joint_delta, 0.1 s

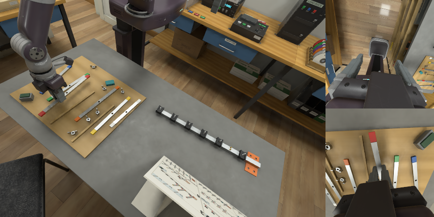R joints 93 49 28 67 0 35 -11, 39 -663 50, 0 -1 -100, -99 -14 0, 13. L joints -29 10 0 115 0 55 29, 348 25 322, 0 0 -100, 0 -100 0, 94. Torso joints 802. Base. Camera 530 -801 593, -20 54 -81, 82 55 16

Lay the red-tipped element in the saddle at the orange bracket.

R464441513549506500531487 L500501500499500500500500 B500500500
